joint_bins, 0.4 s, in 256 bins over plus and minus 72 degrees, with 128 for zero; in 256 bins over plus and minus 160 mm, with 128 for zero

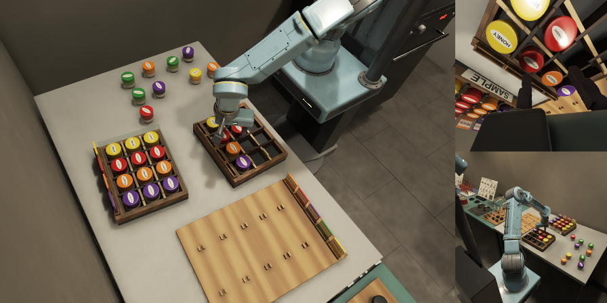R joints -44 46 -43 104 26 54 92, 554 136 94, 1 -1 -100, -82 57 -2, 55. Torso joints 530. Base. Camera 914 581 861, -36 -41 -84, -83 55 9

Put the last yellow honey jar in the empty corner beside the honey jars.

157 115 146 142 117 111 66 194 128 128 128 128
